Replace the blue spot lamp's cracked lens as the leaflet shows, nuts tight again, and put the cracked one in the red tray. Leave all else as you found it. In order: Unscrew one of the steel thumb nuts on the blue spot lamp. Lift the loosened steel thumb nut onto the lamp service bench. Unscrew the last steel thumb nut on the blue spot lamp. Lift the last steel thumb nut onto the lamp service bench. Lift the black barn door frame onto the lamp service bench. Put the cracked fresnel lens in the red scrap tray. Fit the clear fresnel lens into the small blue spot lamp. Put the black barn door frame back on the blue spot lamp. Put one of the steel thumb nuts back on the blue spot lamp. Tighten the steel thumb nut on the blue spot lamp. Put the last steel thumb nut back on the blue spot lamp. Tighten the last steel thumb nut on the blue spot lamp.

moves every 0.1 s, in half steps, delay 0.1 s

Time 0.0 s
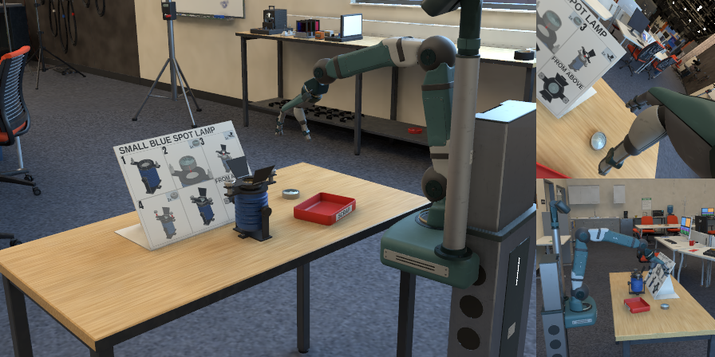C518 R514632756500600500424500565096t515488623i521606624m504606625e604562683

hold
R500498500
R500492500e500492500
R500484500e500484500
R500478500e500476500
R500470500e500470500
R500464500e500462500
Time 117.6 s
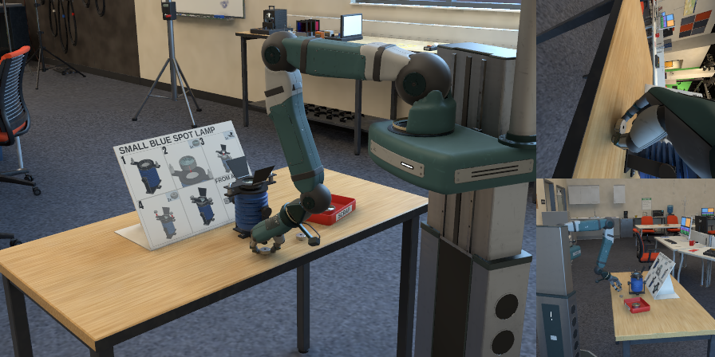C518 R493683657493581558401500488012t515528624i515567625m506543574e505553645

Rt500503499i500496499
Rt501508498i501492498m500500497
Rt501511497i502489497
Rm500500497
Rt501511497m500500497
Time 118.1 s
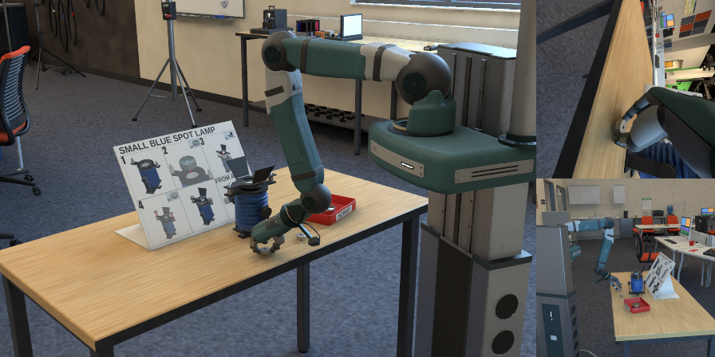C518 R492683657493581558401500488010t515529624i516565625m506543571e505553645

Ri501490498m500500497
Rm500500497
Rm500500497
R500496500
R497480500t501510498m500500497
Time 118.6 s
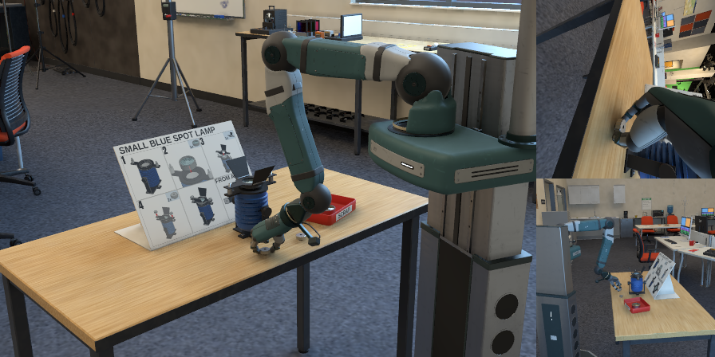C518 R492683657493581558401500488010t515529624i516565625m507543567e505553644

R494460503
R489438509m500500497
R482424516
R477414519
R474408522i501490497m500501499
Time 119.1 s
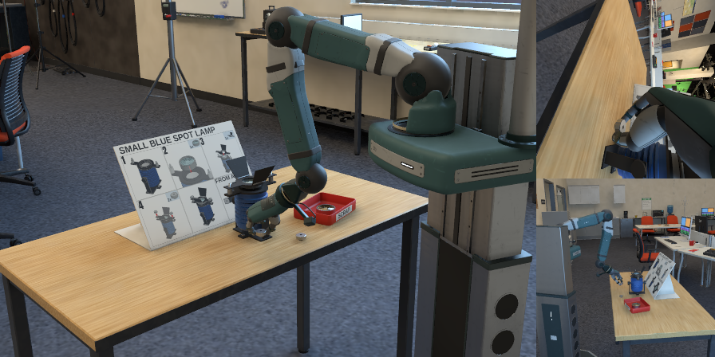C518 R489666660493581558401500488010t515529624i516565625m507543564e509534642

R473408524500502500500
R470410527
R467410530
R466412531500502500500
R461420537
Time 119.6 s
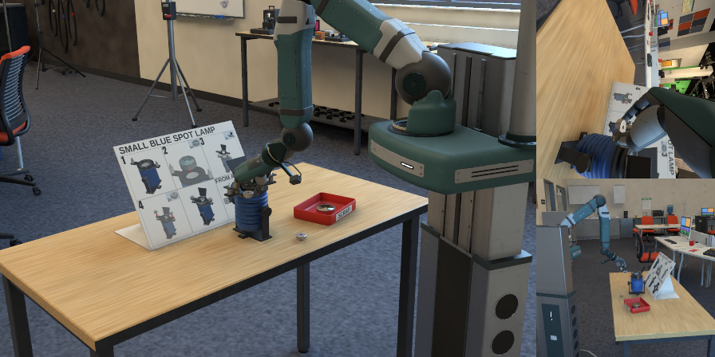C518 R481644666494581559401500489011t515529624i515565625m507544563e519514638

R457432544500504500500
R455466549500504500500
R458502549500504500500
R470530535
R484540521500502500500
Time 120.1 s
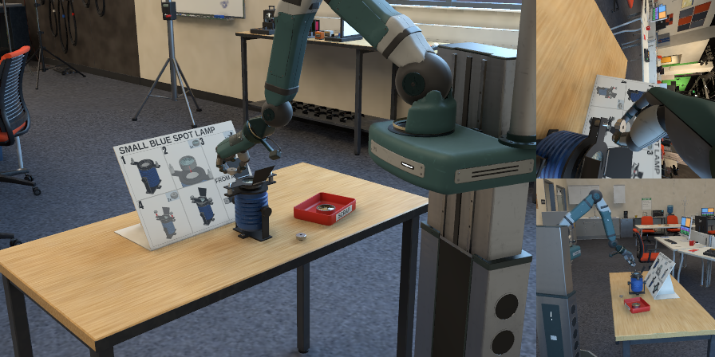C518 R470636678496581559400500493011t515529624i515565625m507544563e524508637

R493526507
R499508501
hold
hold
R500504497
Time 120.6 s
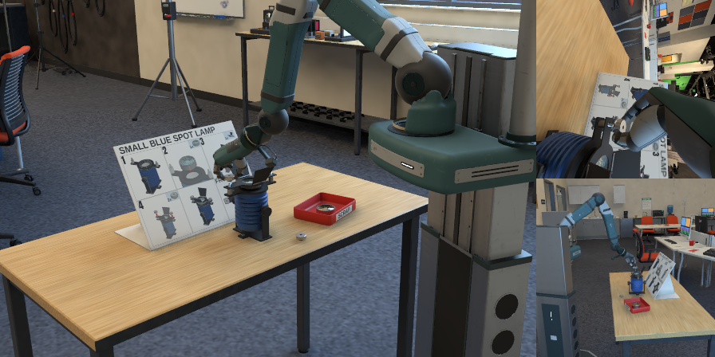C518 R469639679496581559400500493011t515529624i515565625m507544563e522511639

R500508497
hold
R500504500
R500504500
R500504500
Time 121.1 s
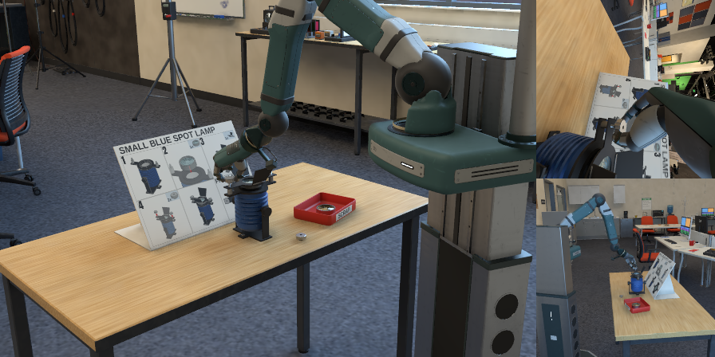C518 R469641679496581559400500493011t515529624i515565625m507544563e521512639

R500506500
hold
R500504500
hold
hold
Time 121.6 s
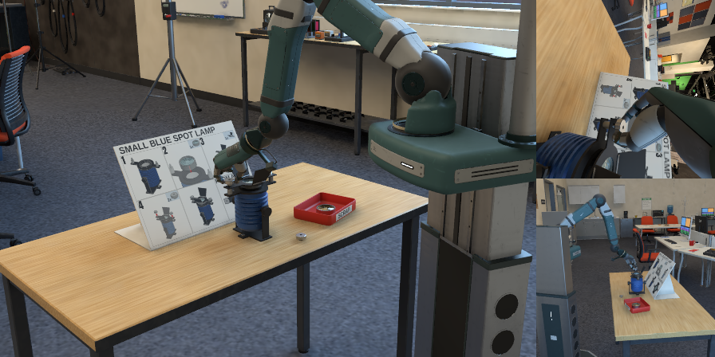C518 R469642679496581559400500493011t515529624i515565625m507544563e521513639

R501498499
hold
R501500499
R500500500496504499500
R499498504472524501500
R496496507448548504500
R498494511437568510500
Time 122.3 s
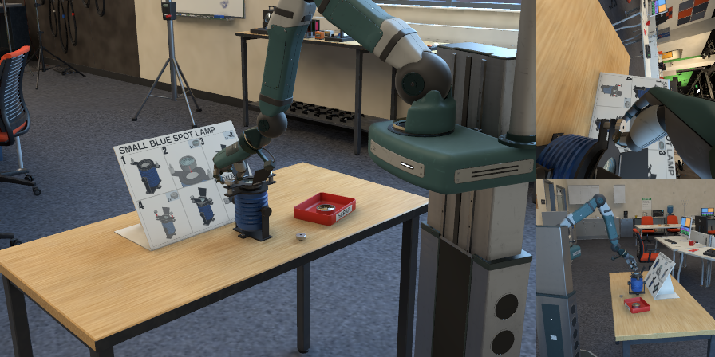C518 R469642679500586552400499500011t515529624i515565625m507544563e522512640

R499496513434580519500
R503498511439588528500
R508498510445592539500
R510500507453592549500
R512502505460586556500
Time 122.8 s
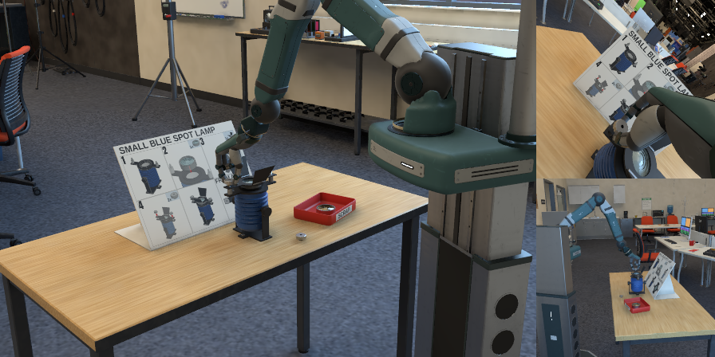C518 R469642680489599492433499575011t514529624i515565625m507544563e525511643

R511506502467572560500
R511506499477558558500t503508498i501493498
R508504500490530537500t501503499i500497499
R503502500505504510500t500499500i500501500
R499500499522478488500t500497500i500503500
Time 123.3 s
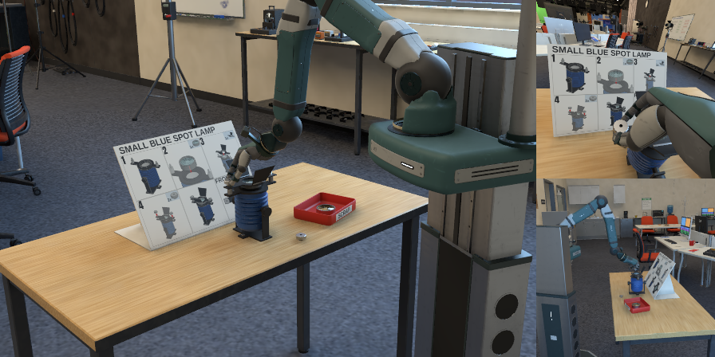C518 R470642680444582488478499597011t514529624i515565625m507544563e524515646

R495500493540460474500t499495500i500505500
R494502492549448467500t500490500i500509500m500499505
R495504490555444464500t501493500i500507500m500499506
R494502489552448466500i500503500m500500506
R497504489544456473500t501499500m500500506
